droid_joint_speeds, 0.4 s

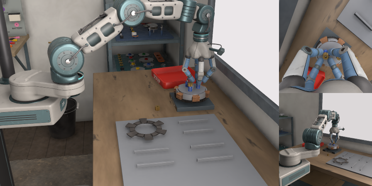R joints 24 -37 52 52 0 77 -158, 714 46 108, 0 0 -100, -99 16 0, 26, tips 0 -23 158, 23 0 157, 0 23 157, -23 0 157. Torso joints 533. Base. Camera 355 -1121 582, 9 91 -41, 99 -11 -2

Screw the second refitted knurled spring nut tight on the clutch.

[-0.01, 0.01, -0.01, 0.01, 0.00, 0.00, 0.10, 0.90, 0.000, 0.014, 0.001, -0.013, 0.000, 0.000, 0.000, -0.009, 0.000, 0.011, 0.000, 0.002, 0.000, 0.000, 0.000, 0.000]
